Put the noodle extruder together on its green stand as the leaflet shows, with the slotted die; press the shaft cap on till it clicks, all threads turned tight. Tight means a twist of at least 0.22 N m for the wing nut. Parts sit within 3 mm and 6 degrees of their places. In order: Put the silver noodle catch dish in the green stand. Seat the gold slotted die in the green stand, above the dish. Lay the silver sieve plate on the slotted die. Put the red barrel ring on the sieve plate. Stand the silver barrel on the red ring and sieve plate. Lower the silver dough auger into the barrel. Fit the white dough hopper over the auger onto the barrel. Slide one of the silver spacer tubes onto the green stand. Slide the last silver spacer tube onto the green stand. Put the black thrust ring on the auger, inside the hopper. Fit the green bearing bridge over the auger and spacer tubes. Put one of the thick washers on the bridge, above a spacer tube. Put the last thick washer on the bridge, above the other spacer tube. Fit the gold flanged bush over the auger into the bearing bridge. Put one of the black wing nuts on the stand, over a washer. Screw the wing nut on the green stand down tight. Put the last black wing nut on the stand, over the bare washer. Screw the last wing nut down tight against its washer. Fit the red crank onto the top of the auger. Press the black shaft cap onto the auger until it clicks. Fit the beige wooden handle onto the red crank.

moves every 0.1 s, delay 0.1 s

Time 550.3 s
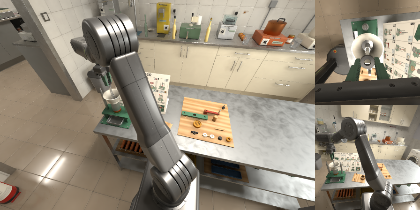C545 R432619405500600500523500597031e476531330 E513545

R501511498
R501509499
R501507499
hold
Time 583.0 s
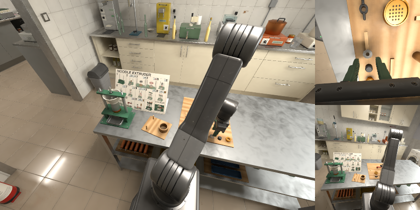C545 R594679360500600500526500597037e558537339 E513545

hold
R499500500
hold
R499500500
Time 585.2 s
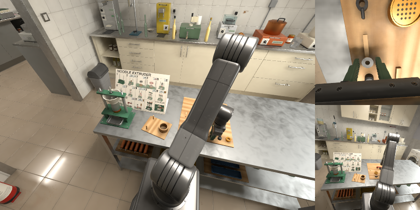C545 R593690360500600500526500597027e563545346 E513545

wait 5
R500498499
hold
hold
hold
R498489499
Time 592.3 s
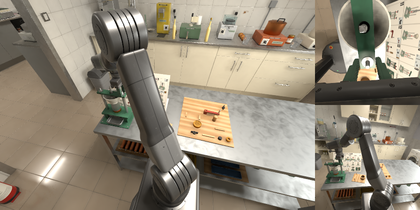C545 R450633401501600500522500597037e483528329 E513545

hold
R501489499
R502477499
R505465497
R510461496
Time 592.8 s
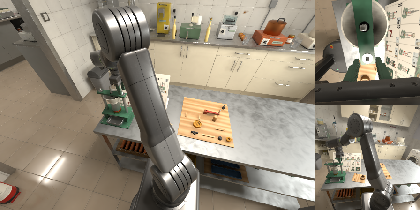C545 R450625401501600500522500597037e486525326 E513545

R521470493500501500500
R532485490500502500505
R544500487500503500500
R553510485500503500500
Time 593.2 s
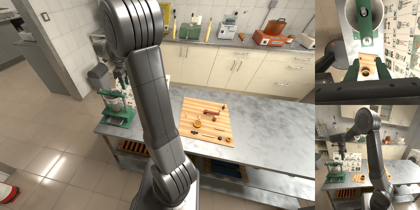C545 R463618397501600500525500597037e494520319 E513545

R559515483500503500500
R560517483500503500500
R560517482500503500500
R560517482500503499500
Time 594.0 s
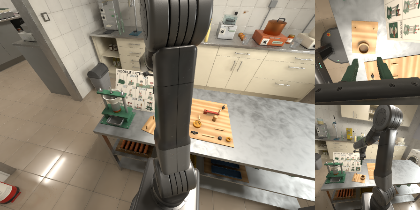C545 R515633383499600500534500594042e512515311 E513545

R560517483500503499500
R561517483500503499500
R561518483500503499500
R560518483500503499500
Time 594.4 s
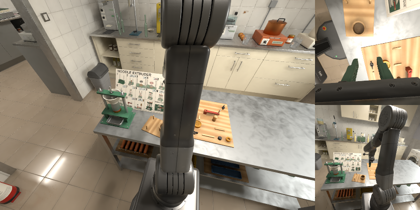C545 R541640375500600500538500593042e520516314 E513545

R560517483500503499500
R561517483500503499500
R561518484500503499500
R561518484500503499500
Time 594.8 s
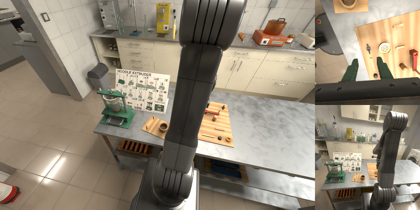C545 R567648368499600500542500591042e531519320 E513545

R561517483500503499500
R560517483500503499500
R560518483500503499500
R560518484500503499500
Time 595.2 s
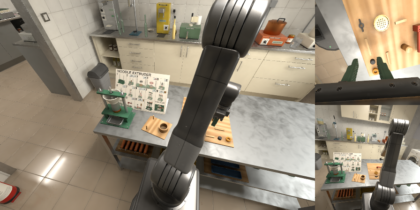C545 R593656360499600500546500589042e548525325 E513545

R556518485500502499500
R550520487500502499500
R539528490500502499500
R527535493
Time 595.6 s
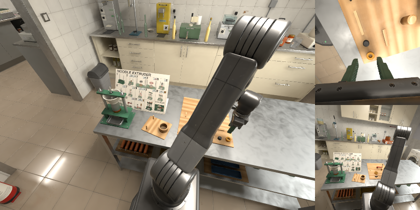C545 R614666355499600501549500587042e564534329 E513545

R514533496
R505525498
R500514499500501499500
hold
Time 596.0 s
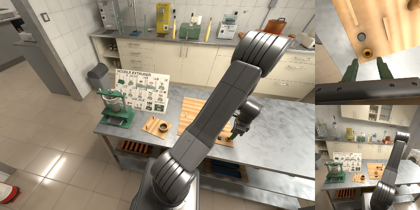C545 R618677353500600500550500587042e572541333 E513545

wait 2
R499499500
hold
R497499501
hold
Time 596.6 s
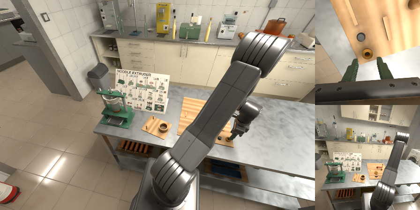C545 R618677354500600500550500586042e571541333 E513545

hold
hold
R499510499
R499521499
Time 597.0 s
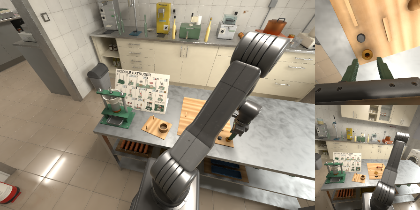C545 R618679354500600500550500586042e572542334 E513545

R499525499
R499523499
R498514499
hold
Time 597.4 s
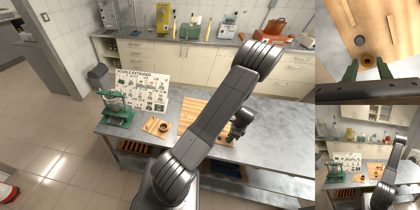C545 R617689354500600500550500586042e576548338 E513545

hold
R499499500500499500460
R500499500500500500460
R499499499500500500460
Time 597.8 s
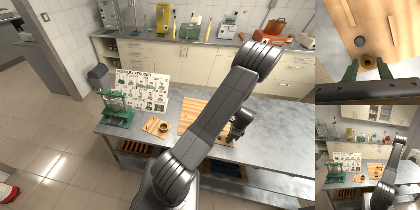C545 R618689354500600500550500587042e576548338 E513545

R499499499
hold
R499499500500500500469
hold
hold
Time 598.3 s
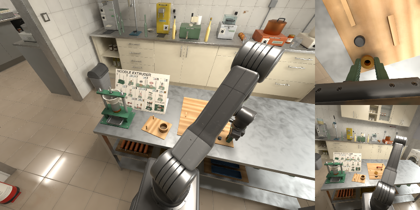C545 R618689354500600500550500587030e576548338 E513545

R499499499
hold
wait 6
R499488499
R498475499
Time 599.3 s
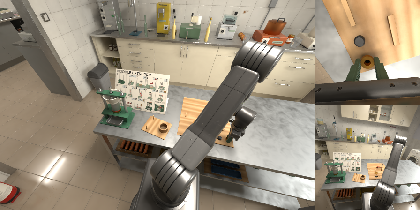C545 R618687354500600500550500587030e576547337 E513545

R494463500
R488456502
R477458505
R466465508
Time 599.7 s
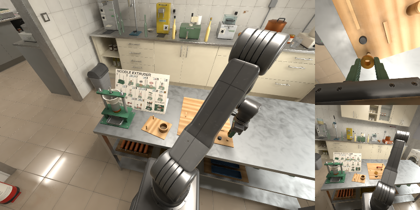C545 R612670355500600500550500587030e565535331 E513545

R454473512
R445478515
R440480516
R439481516500499500500
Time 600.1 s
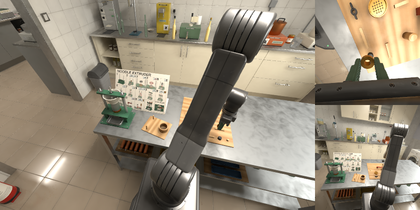C545 R590660361500600500550500587030e547526328 E513545

R438481516
R438480516
R438480516
R438480516
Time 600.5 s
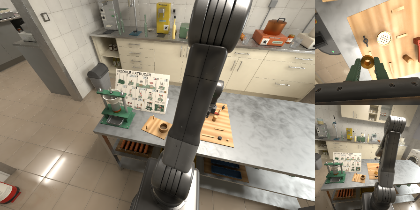C545 R564651369501600500549500587030e530520322 E513545

R438480516
R439480516
R439481516
R438481517500499501500
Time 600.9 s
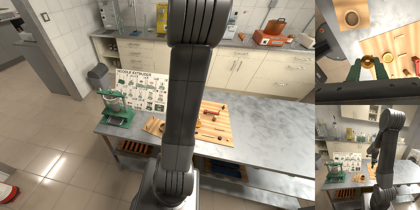C545 R537643376501600500549500587030e518516315 E513545

R438480517
R439480517
R439480517
R438480517
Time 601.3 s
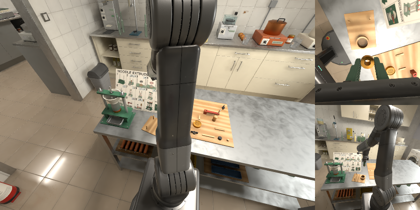C545 R511634383501600500548500588030e510516313 E513545

R438481517
R439481518
R439480518500499501500
R439480517
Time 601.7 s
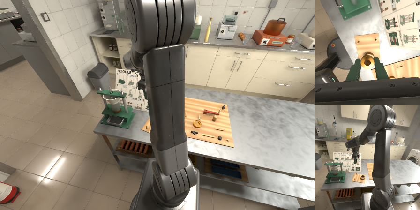C545 R484626390501600500548500588030e502517315 E513545

R439480517
R439481517
R439481517
R439480516
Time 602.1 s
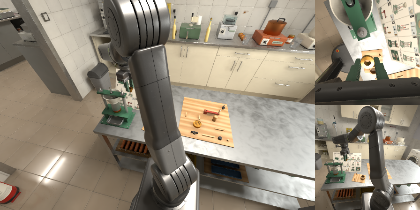C545 R458617398501600500548500588030e491521320 E513545

R441481516
R446482515501499501500
R459486511
R473490506
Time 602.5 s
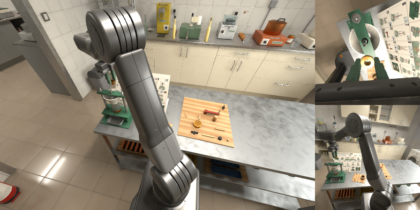C545 R435610404501600500547499588030e480528326 E513545

R487495503
hold
R501499499
hold
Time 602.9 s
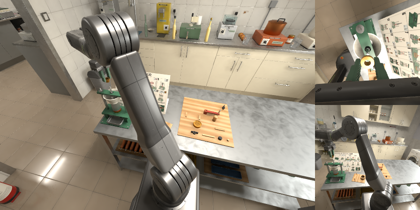C545 R431609405500600500547500588030e478529328 E513545

hold
hold
R502499499
R503499499
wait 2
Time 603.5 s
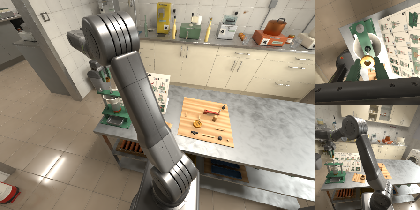C545 R431609405500600500547500588030e478529328 E513545

hold
R501510498
R501520498
R501522499
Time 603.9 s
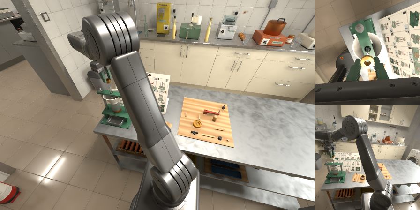C545 R431614405500600500547500588030e477530328 E513545

R501518499
R501514498
R501509499
R501504499
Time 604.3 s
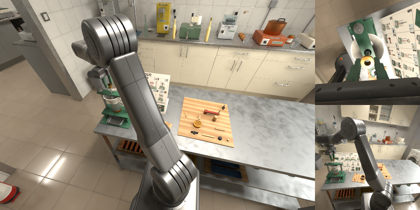C545 R431620405500600500547500588030e476531329 E513545

R501501499
hold
hold
R500507499
R500516499
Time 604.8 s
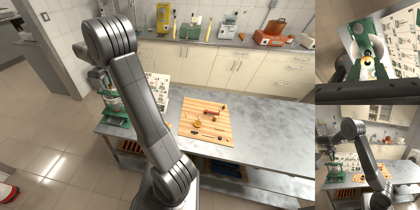C545 R431621405500600500547500588030e476531330 E513545

R500519499
R500516500
R501512499
R501509499
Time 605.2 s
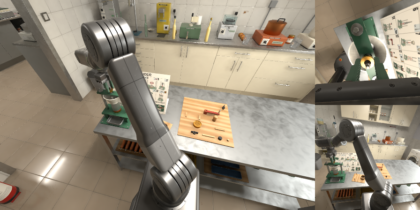C545 R431629405500600500547500588029e474533332 E513545

hold
hold
R501504499
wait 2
R501503498
hold
R500502499
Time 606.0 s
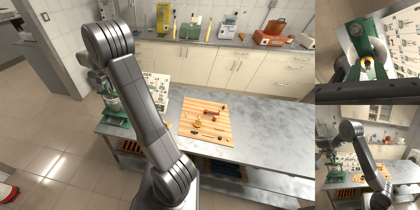C545 R431630405500600501547499588029e474533332 E513545

R501502500
hold
R502503499
hold
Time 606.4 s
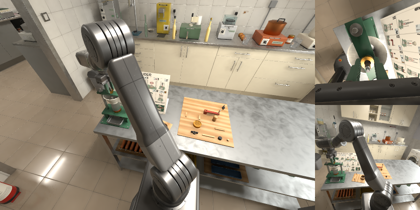C545 R431630405500600500547500588029e474534332 E513545

R503502498
hold
R501502498
R501503498
R501503497
R500502497
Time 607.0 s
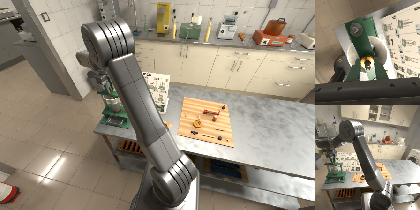C545 R431630405500600501547499588029e474533332 E513545

R499503497
R498503498
R498502498499500500500
hold
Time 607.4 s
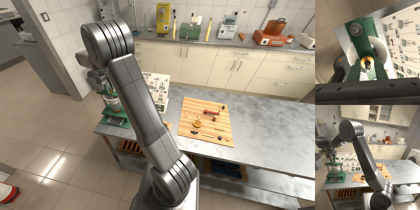C545 R431630405500600501547499588029e473534332 E513545

R499503499
hold
R500502500
R501502500
R502502500
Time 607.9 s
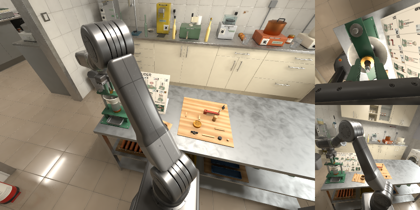C545 R430630406501600500547500588029e473534333 E513545

R502502501
R503502501
R504503499
R505502499
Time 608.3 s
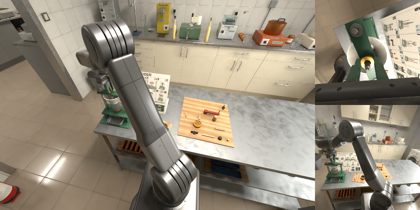C545 R431630406500600500547500588029e474534333 E513545

R504502498
R503502498
R502502497
R502503497
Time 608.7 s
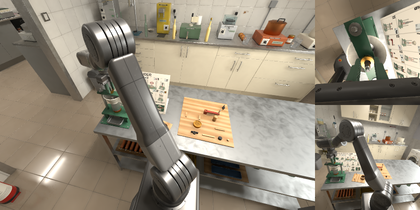C545 R432630405500600500547500588029e475533332 E513545

R501503496
hold
R501502495
R500502495
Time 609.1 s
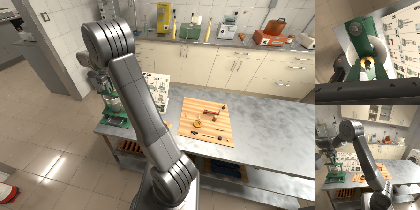C545 R432630405500600501547499588029e475533331 E513545

R499503495
R498503494
R497502494
R496502493
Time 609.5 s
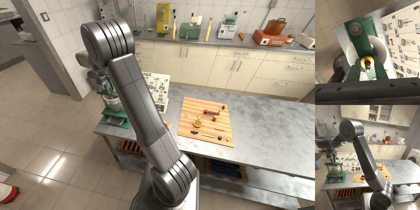C545 R431630405501600502547498588029e474533331 E513545

R496503494
R498503496
R499502496498499501500
hold
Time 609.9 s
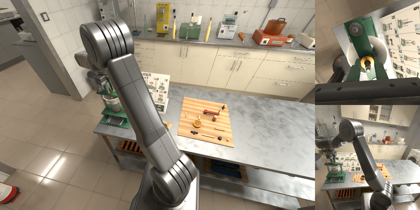C545 R431630405501600501547498588029e473533331 E513545

R499503496498499501500
R500503497
R500503498499499501500
hold
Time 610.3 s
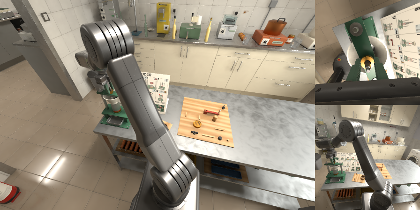C545 R431630405501600501546499589029e474534332 E513545

R501502498
R501502499
R502503499
R502502500
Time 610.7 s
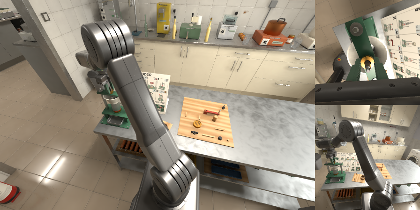C545 R431630405501600500545499589029e474534332 E513545

hold
R500502499
R500503499
R500503500
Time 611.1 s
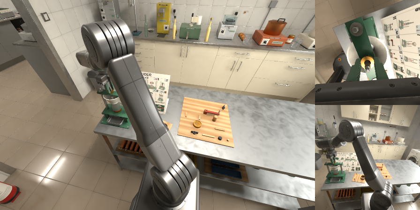C545 R431630406501600500545499589029e474534333 E513545

R499502501
R499502501
R500502501
R501500500
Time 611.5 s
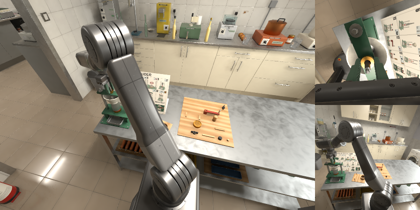C545 R431631406501600500545500589029e473534333 E513545

R501500499
R501501498
R501502498
R501503499
